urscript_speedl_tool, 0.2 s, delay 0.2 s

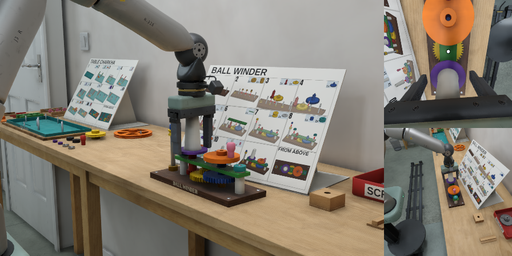R -1 238 1106, 0 100 0, -73 0 -68, 86. Base. Camera 328, 0 17 98, 100 1 0

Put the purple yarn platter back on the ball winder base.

speedl(in_tool([-0.002, 0.010, -0.159, 0.00, 0.00, 0.00]), a=5)
rq_move(33)
set_base([0.000, 0.000, 0.00])
